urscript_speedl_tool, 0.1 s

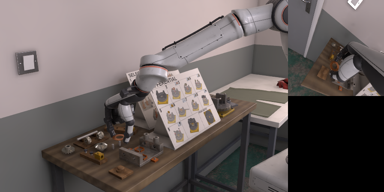R -94 445 985, -3 100 2, -74 -3 67, 27, tips 22 34 176, 22 100 178, 9 64 89, -15 61 80, -31 60 72. Base. Camera 1457, 0 29 96, 100 2 0

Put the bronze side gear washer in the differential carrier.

speedl(in_tool([-0.012, 0.011, -0.234, 0.00, 0.00, 0.00]), a=5)
rq_move(231)
set_thumb([0.000, 0.000, 0.000])
set_index([0.000, 0.000, 0.000])
set_middle([0.000, 0.000, 0.000])
set_ring([0.000, 0.000, 0.000])
set_little([0.000, 0.000, 0.000])
set_base([0.000, 0.000, 0.00])
